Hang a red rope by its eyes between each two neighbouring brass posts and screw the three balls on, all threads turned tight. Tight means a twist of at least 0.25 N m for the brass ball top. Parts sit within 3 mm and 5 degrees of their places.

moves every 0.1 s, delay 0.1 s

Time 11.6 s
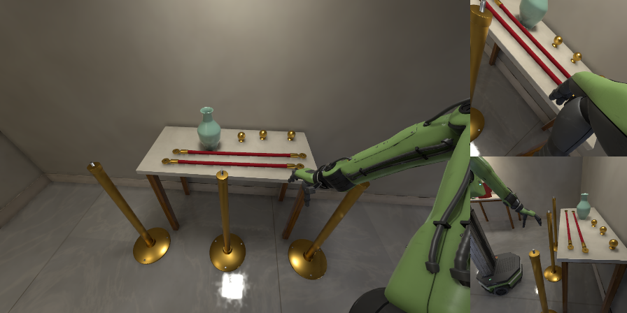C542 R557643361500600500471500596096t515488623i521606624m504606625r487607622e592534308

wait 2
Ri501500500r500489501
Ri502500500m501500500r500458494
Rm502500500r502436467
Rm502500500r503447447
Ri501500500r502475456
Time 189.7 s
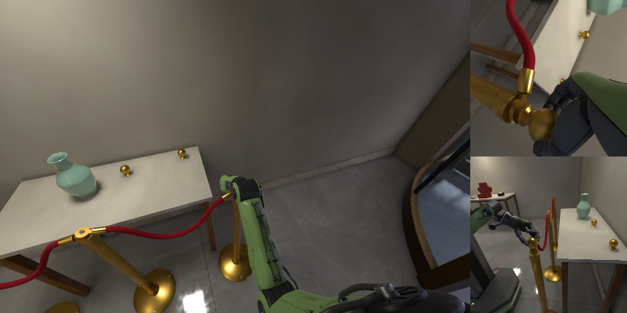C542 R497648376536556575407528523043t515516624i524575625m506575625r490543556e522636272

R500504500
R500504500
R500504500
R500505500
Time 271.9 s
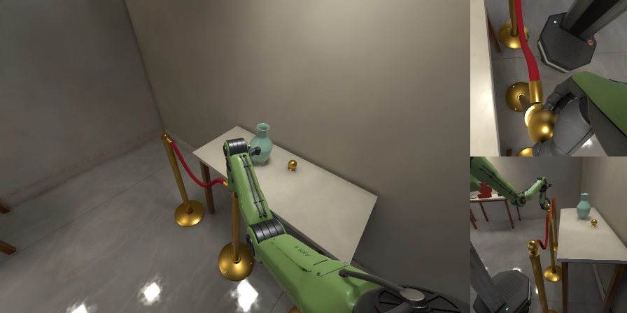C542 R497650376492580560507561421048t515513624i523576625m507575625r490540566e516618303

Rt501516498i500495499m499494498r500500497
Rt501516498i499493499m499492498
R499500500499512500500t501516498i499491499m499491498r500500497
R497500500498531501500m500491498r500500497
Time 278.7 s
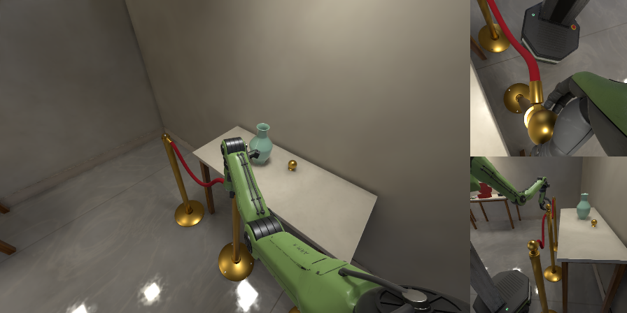C542 R497650376498580560498560420057t515510625i524583625m506583625r490540566e515618303

hold
R500500501500498500500
hold
hold
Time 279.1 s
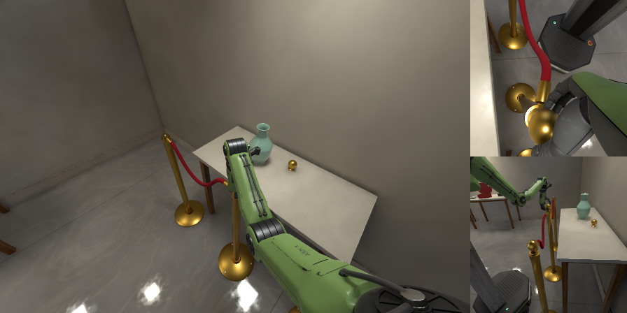C542 R497651376492580559507560420057t515510625i524583625m506583625r490540566e516618303

Rt500504500i500495500m500496500
Rt500505500m500495500
Ri500495500
Rt500504500i500495500m500495500
Rt500504500i500495500m500495500
Rt500499500
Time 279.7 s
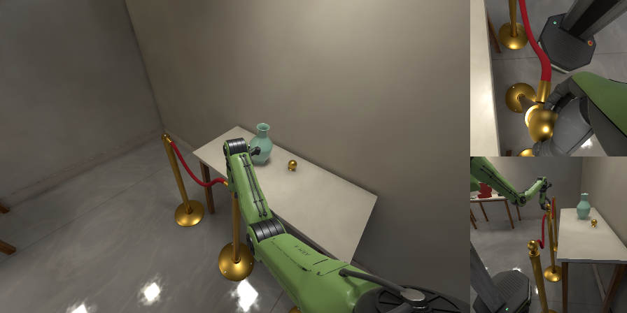C542 R497651377492580559507560420047t515515625i524577625m506577625r490540566e516618303

Rt500503500i500499500m500499500
Rt501510499i500497500m500497499r500500498
Rt501517497i499494499m500495498r500500497
Ri499493499m500493498
R500500500500503500500t501517497i499491499m500491498r500500497
R498500499499519501500r500500497
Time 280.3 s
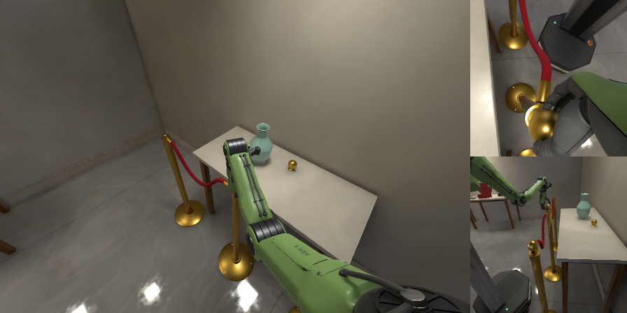C542 R497651377492580560507560420044t515517624i524576625m506576625r490540563e515618303

R495500500498538501500
R494500501498551501500r500500497
R494499502498558500500
R494500504498561500500t503516497r500501497
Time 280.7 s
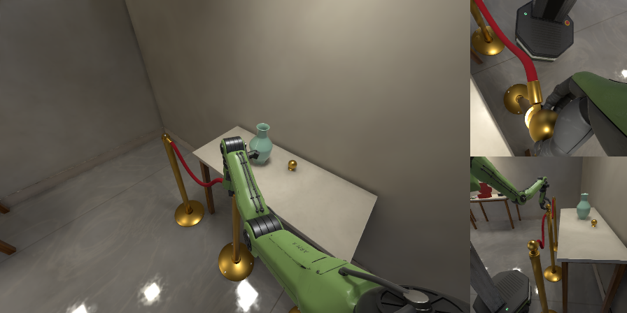C542 R497651377523581553463558428043t514517624i524575626m506576625r490540560e513614307

R494500505498561499500
R496500506498561499500
R497500506499561498500i499491498r500501499
R499500506499561498500
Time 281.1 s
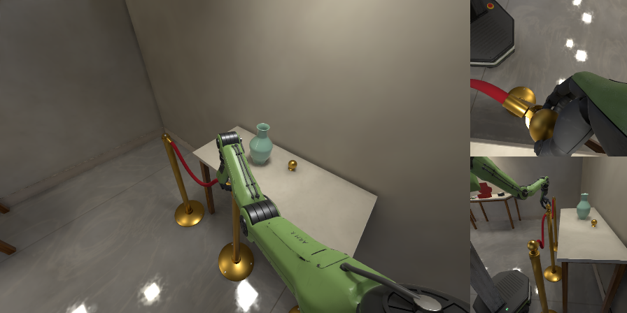C542 R496651377556582514421558480043t515518624i524576626m506576625r490541557e511605314

R500500506500561498500
R502500506500561498500t503515498r499501499
R503500505501561498500
R505500504501561498500
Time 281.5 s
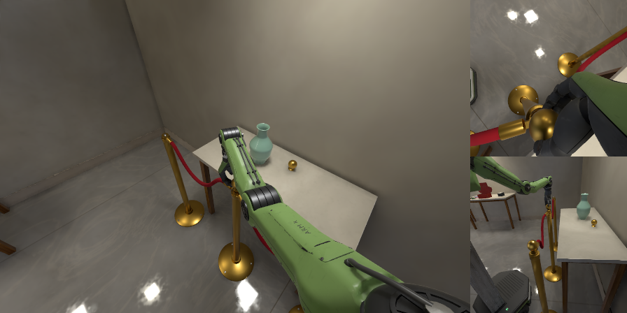C542 R496651378552580470430560539043t515517624i524576625m506576625r490542556e512600317

R506500503501561498500
R507500501501561498500
R507500500502561498500
R507500498502561499500
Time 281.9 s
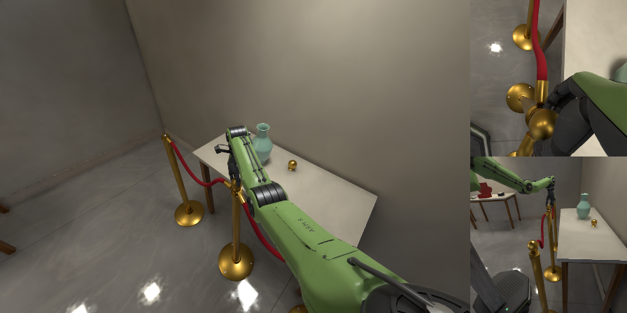C542 R497651378506580441495560580043t515517624i524575625m506576625r489543556e518602317

R507499497502561499500
R506499496502561499500
R505500494502561500500
R504500493503561500500
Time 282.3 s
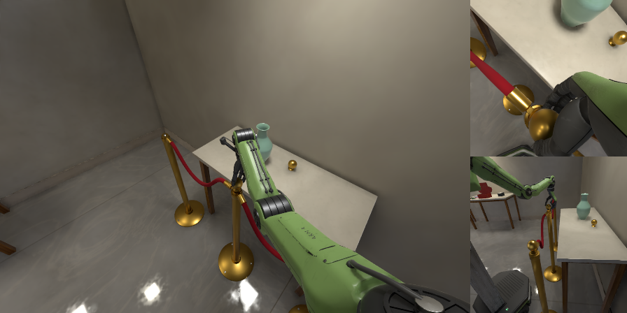C542 R497651378465582454553557563043t515517624i524576625m506576625r489543556e520608314

R503500492503561501500
R502500492502561501500
R500500493502561502500
R499500493502560503500
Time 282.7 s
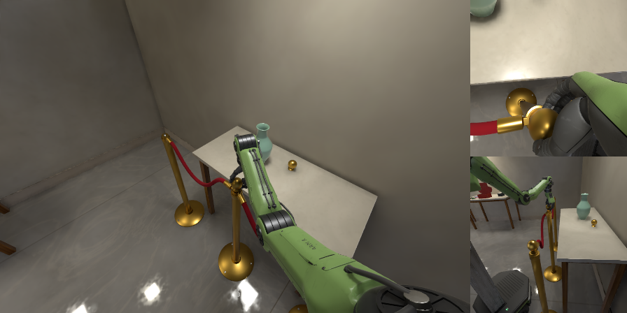C542 R497651377443582500582557502043t516517624i524576625m506576625r489543556e522616307

R498500493502560504500
R497500494501556504500
R496500496500549504500
R497500498499530502500
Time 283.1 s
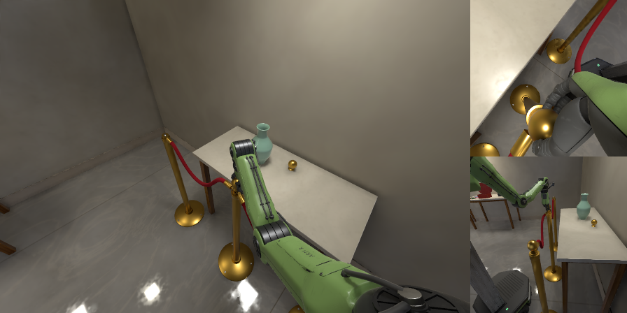C542 R497651377459579546555561443044t516516625i524575625m506575625r489543556e520620302

R498499499500512501500t502517497i498492499
hold
hold
hold
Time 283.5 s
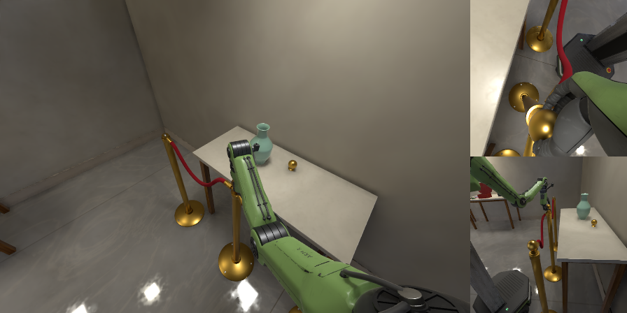C542 R497651377471579555536562430044t516516625i524575625m506575625r489543556e518620302

hold
R499499499
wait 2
R499499499500499500500t501509499i499496499m500496499
R499499499500497500500t499500500i500500501m500499500
R500499499501493500500t500498500i500502500m500502500
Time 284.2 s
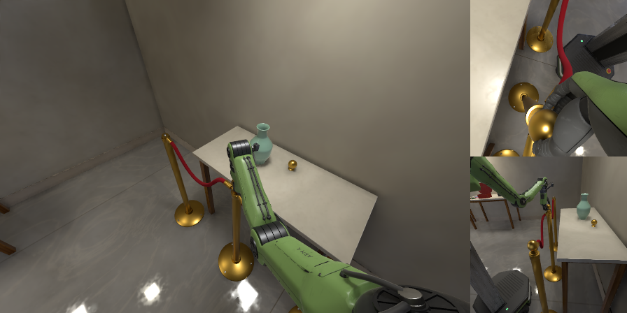C542 R497651376471579554537561430044t516516625i524576625m506575625r489543556e518620302

R501499500501485499500t500497500i500503500m500503500
R502499502500468498500t500497500i500503500m500504500
R503500504500452497500t499495500i500506500m500506500r500499502
R503500506499444496500t499496500r500499505
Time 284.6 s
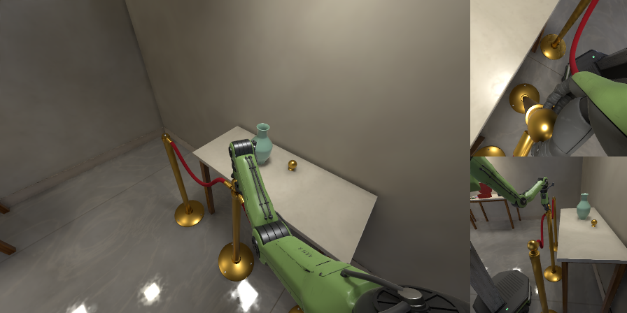C542 R497651377456579542559561447051t516513625i524579626m506579625r489543556e519620302

R503500506498442496500t499498500r500499506
R501499507498441497500r501499506
R499500506498441498500r501499505
R498499506497441499500m501501500r501499504
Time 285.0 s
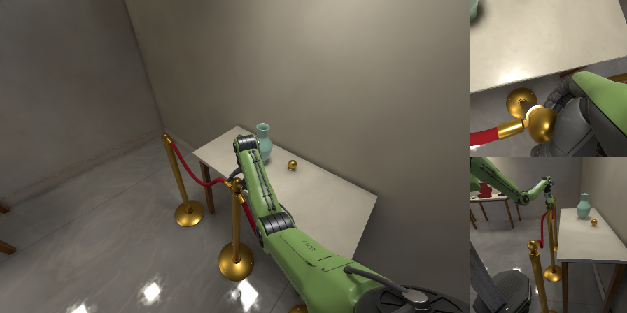C542 R497651378444582490581557516058t515510625i524583625m506583625r490541563e522615308

R497500505497442499500
R496500505498442500500r500500501
R495500504498441501500
R494499503498441501500
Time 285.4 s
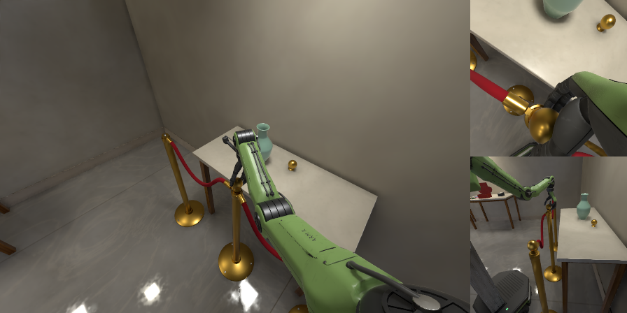C542 R497651378472581449544558569059t515510625i524583625m507584625r490540566e520607315

R494500501498441501500
R494500500499442501500
R494500499499442502500
R494500498499441502500
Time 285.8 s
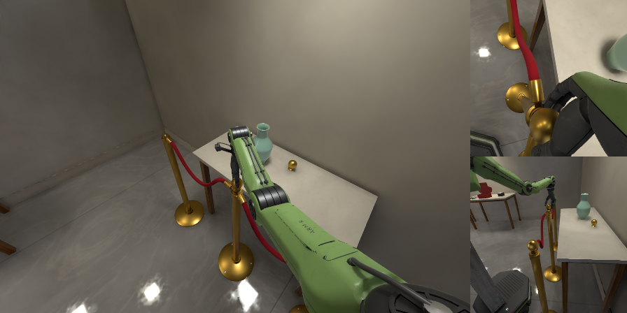C542 R496651378518580443478560577059t515510625i524583625m507584625r490540566e516601318

R494500496499441502500
R495499495500441502500
R496500494500442502500
R498500494500442502500
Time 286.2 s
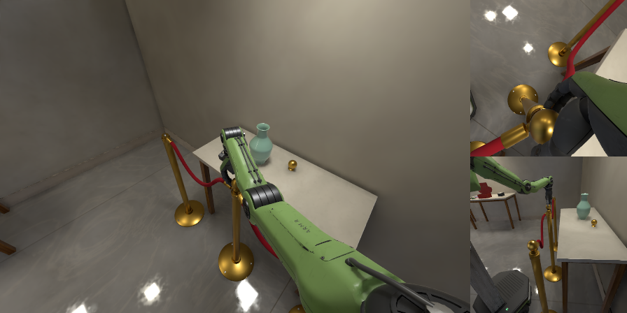C542 R496651378550580469431559542059t515510625i524583625m507584625r490540566e513600318

R500500494500441502500
R500500493501441502500
R502500493501442502500
R504500494501441501500
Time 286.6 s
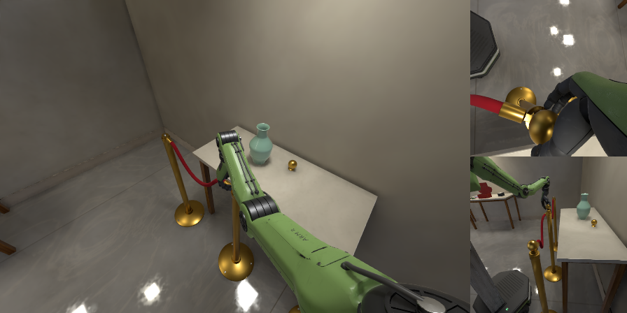C542 R496651377555582517421557477059t515510625i524583625m507584625r490540566e511606313

R505500496502441501500
R506500496502441501500
R506500497502443500500
R507500499502446499500
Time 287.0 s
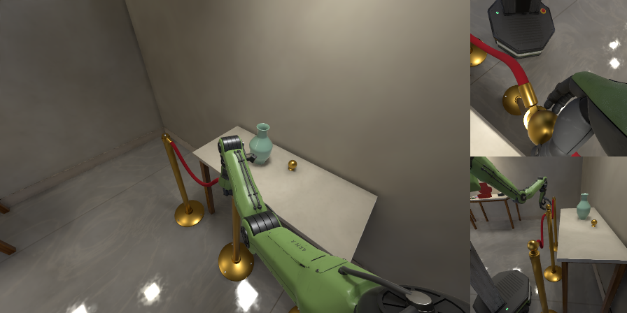C542 R496651376517581556471558424059t515510625i524583625m507584625r490540566e513616305

R506501500502453499500
R504501501501471499500
hold
R500499501500498500500
